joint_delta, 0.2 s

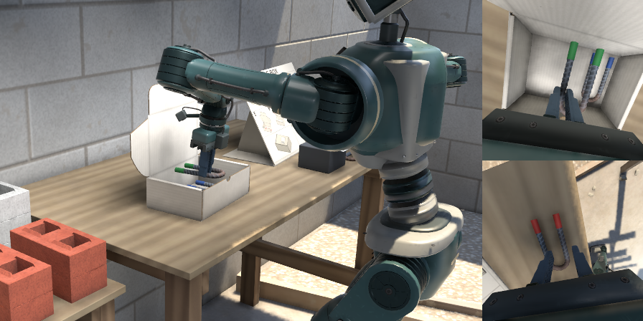R joints 114 100 -128 83 -92 75 -101, 295 -634 831, 1 0 -100, -100 8 -1, 36. L joints 99 16 -113 95 -91 68 -98, 470 31 872, 14 1 -99, 6 -100 0, 11. Torso joints 368. Base. Camera -424 1324 1398, 50 -82 -30, -85 -53 4

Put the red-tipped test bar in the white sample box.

R386473527481544419492500 L467491479486468471509489 B500500500
